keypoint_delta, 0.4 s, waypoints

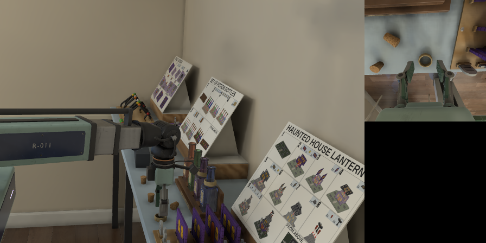R -30 588 1261, 0 100 0, 21 0 -98, 53. Base. Camera 1429, 1 25 97, 100 -5 0

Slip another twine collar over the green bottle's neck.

R500525500 B500500500
